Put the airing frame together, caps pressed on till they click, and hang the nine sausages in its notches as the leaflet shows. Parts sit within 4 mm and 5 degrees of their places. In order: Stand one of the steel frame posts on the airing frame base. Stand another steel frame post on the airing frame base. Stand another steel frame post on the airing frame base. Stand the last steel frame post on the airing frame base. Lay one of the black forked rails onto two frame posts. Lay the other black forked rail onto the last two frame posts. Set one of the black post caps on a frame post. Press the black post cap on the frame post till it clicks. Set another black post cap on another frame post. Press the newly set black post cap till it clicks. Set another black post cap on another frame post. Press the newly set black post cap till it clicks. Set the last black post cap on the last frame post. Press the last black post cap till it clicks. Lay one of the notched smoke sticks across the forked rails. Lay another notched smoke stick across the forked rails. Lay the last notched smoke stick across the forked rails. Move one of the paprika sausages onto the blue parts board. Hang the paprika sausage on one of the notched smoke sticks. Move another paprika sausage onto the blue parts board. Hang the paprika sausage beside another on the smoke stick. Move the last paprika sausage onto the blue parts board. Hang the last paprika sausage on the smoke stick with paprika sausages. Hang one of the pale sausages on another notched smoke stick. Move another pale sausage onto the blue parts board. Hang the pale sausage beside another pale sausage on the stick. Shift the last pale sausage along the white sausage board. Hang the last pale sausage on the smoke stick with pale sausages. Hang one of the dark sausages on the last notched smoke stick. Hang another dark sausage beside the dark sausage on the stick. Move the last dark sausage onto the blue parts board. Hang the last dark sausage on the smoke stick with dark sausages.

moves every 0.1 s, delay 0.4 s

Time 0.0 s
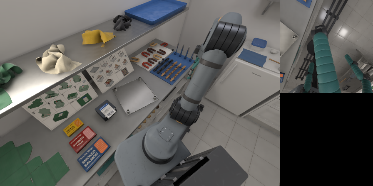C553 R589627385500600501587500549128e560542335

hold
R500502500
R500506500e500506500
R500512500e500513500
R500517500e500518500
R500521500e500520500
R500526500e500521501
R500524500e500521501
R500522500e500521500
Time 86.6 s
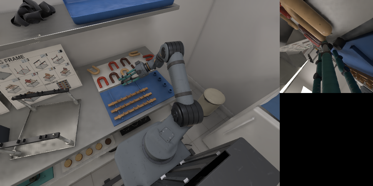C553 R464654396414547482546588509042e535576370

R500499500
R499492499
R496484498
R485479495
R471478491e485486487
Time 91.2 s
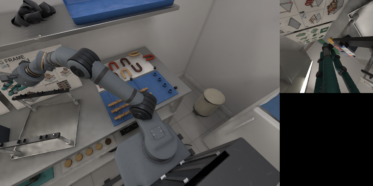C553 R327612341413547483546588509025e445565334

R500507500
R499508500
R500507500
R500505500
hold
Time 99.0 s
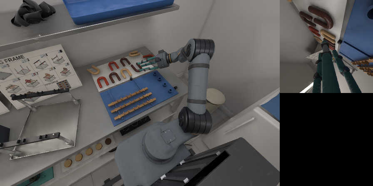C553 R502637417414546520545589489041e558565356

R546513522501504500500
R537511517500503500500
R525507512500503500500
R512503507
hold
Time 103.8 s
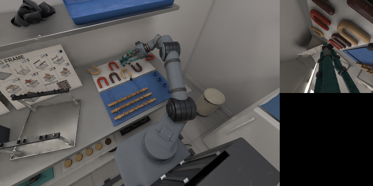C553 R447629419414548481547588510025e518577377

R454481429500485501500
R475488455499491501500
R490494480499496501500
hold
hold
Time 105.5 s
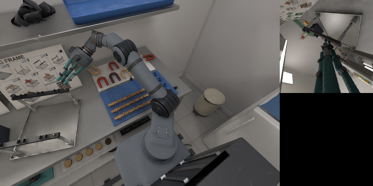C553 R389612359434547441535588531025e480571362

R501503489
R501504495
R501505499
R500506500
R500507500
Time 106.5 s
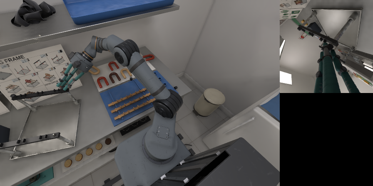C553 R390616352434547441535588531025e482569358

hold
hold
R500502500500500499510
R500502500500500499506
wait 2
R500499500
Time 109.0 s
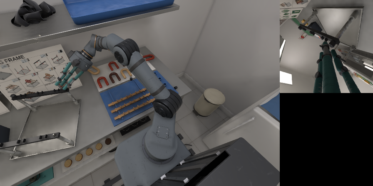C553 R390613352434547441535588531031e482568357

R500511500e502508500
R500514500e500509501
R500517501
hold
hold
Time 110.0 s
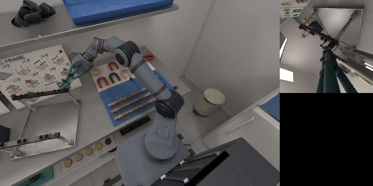C553 R390615353433544441533590529002e483570359

R545513524501506497500
R546518525501507497500
R547517526501507497500
R546517526501506497500
R546518526502506497500
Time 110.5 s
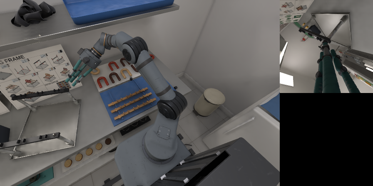C553 R405616362431549447539587529037e497565359

R546518526502507496500
R546517525501507496500e529504503
R546517525501507497500
R546518526501507497500
R546518526501507497500
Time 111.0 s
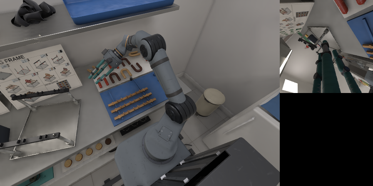C553 R431625376427554459547584526041e515563360

R546518526502506497500
R547518526502507497500
R546518526501507497500
R546518526501507497500
R544517525501507497500
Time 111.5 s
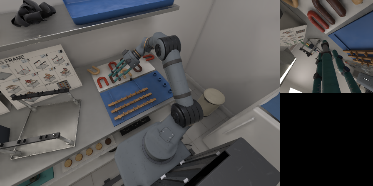C553 R457635390425559470555581520041e531566363

R537514521502506497500
R528510515501505498500
R515505508
hold
R499501500501500499500
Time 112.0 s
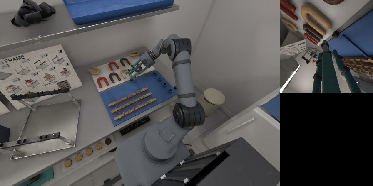C553 R482645404425563481561578514041e544571366

R499500500
hold
R499501500
R496504499e499505499
R491507498
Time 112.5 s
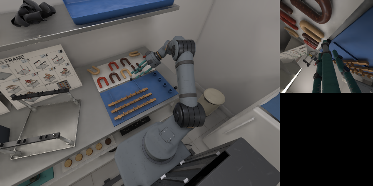C553 R488647407425564484563577513041e546572367

R486511497
R483515496
R485513497
R490509497
R495505498
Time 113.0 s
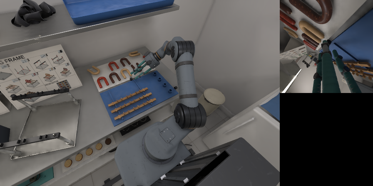C553 R485649407425564485563577513041e544574367

hold
hold
hold
R500500500500500500474
hold
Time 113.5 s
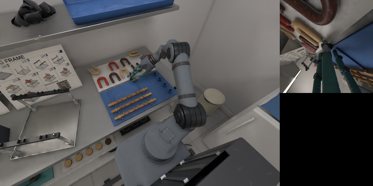C553 R479654405425564484563577513041e541575367

hold
hold
hold
R500498500
R499490499
R496481497
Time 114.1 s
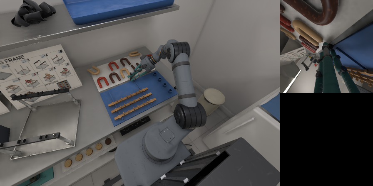C553 R479654405425564484563577513026e541575367

R485479487500498500500
R472481476499497500500
R463485469499496500500
R460488465500495500500
R460490464500495500500
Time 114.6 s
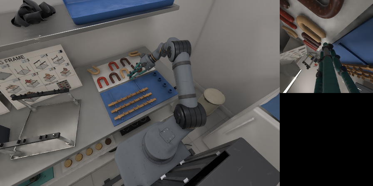C553 R476648403425564484563577514025e539570364

R460490464500495500500
R459490464500495500500e479491481
R459490464500496500500
R460489464500496500500
R460489464500495500500
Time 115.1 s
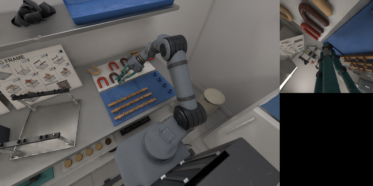C553 R457641386427564478562576518025e530562357

R459490464499495501500
R459490464500496501500
R459490465500496500500
R459490464500496500500
R458490464500496500500
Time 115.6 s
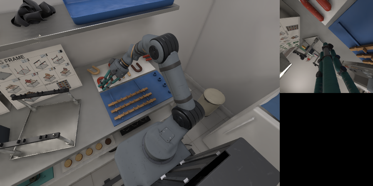C553 R432635364429564471560576524025e515556346

R460489465500496501500
R460489465500495501500
R460490465500496500500e475503489
R458490464500496500500
R459490464500496501500
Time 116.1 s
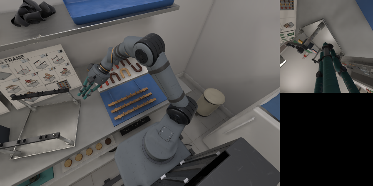C553 R409629344432564465558576529025e502554339

R459490465500496501500
R459490464500496501500
R459489464501496501500
R459489464501496501500
R459490464500496501500
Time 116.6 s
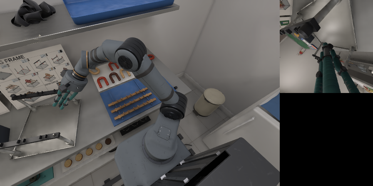C553 R386623324435565459555576534025e485556334

R459490465500496501500
R459489465500496501500
R459490464500497501500
R458490464500497501500
R460490465500496501500
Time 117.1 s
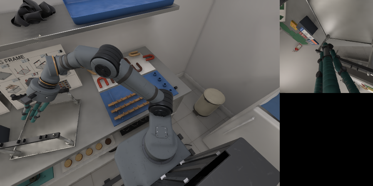C553 R363618303439565454552576539025e465559328

R466492471500497501500
R475493479500498501500
R487495490
hold
R500500501
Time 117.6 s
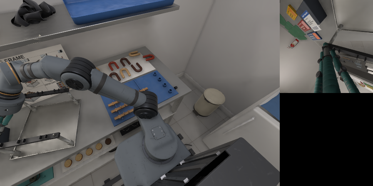C553 R342613284443565449549576543025e442565319

hold
hold
R501501495
R502501490
R502501486
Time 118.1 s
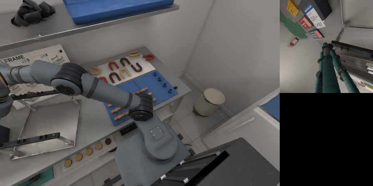C553 R338611282443564449548577543025e439566317

R501502485
R501504489
R501504494
R500504499
R500505500
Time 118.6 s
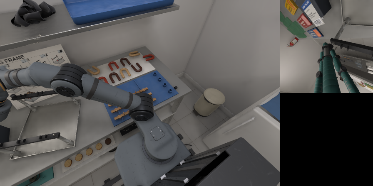C553 R338612276443565449548576543025e439565314

R500507500e501505501
R500508500e500506501
R500507500e501505501
R500505500
hold
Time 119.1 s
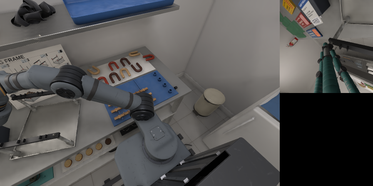C553 R339615275443564449548576543025e440566313

R500503500
hold
hold
hold
R500503500500500500510
R500503500500500500506
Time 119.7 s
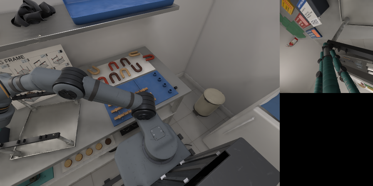C553 R339617275443564449548577543025e440568314

hold
hold
R500498500
R501494501
R501490501
R501489501
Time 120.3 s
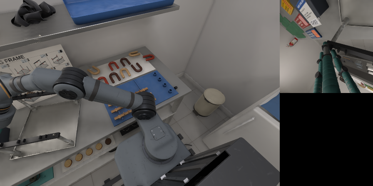C553 R339618275443564449548577543031e440568314

R501491501
R501496501
hold
hold
R500500500500500500469
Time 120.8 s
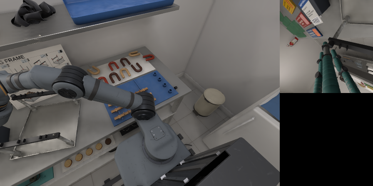C553 R339613275443564449548577543031e440567314

R500500500
R500501500
hold
hold
hold
hold
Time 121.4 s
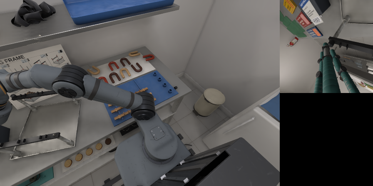C553 R339613275443564449548577543017e441566314

R499501500
R499502500
R500504499
R500507499
R500510500
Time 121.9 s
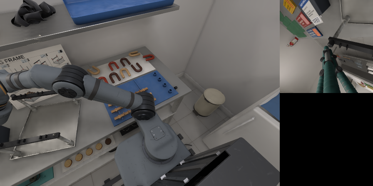C553 R339613275443564449548577543002e440566314

R501515501
R500518500
R500520499
hold
hold
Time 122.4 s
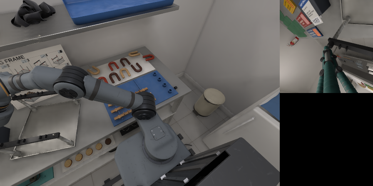C553 R339615275441562448546578542002e440567314

R501509501501500495539
R505498504
R515489509501500498500
R529484516500501500500
R542486521499501501500
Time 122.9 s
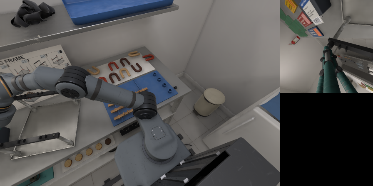C553 R339614275441562449546578542003e441567315

R548496523499501501500
R550502524499501501500
R551503523
R551506523498500500500
R550509523498501501500
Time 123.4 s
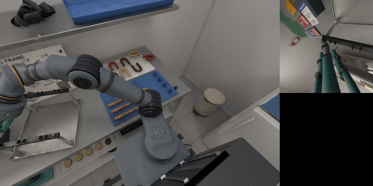C553 R357610284440562450547578541041e460558320

R550510523
R550510523499500500500
R550510523498500500500
R550510523498501501500e538497502
R550510523
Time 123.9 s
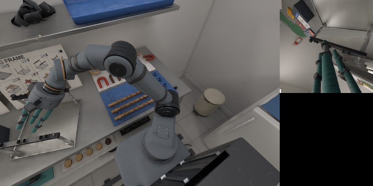C553 R384613297436559450546581538041e486551324

R550509523499500501500
R549510523498500501500
R549511523498501501500
R550510524
R549509523499500500500
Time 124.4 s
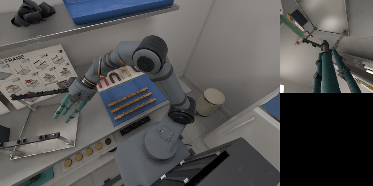C553 R409618309434557451544582535041e504549325

R541508520498500500500
R531506515498500501500
R517504508
R506502502
hold
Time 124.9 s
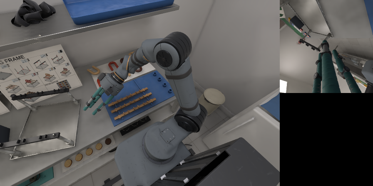C553 R438623322431553451543585532041e522547327

hold
hold
B500491500
B499477500
B499462500
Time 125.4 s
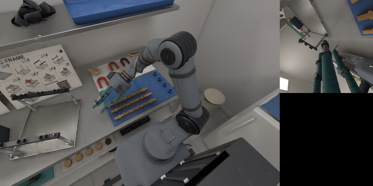C553 R443624324431553451542585531041e525547329

B500451500
B500447500
B500449500
B499458500
B499471500
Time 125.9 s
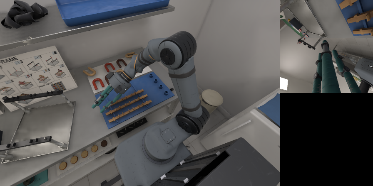C553 R442624324431553451542585531041e522547328

B500487500
hold
hold
hold
hold
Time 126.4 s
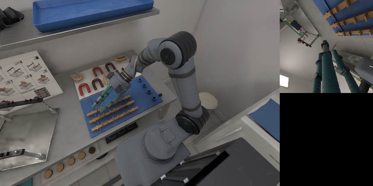C553 R442624324430552451542585531041e523547328

hold
hold
R507501503
R516503508
R527505514499501501500
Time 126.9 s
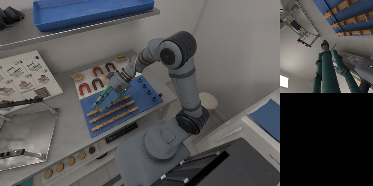C553 R442624324431553451542585531041e524547329

R536507518499502501500
R543509521499502501500
R547510523499501502500
R549511524499501502500
R549511523498501501500
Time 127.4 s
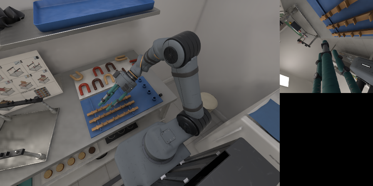C553 R454627330429552452542586530041e530547331

R549511523498501501500
R548512524499501501500e525510523
R548512524499501501500e526513524
R548512523499501501500e528516521
R549512523499501501500
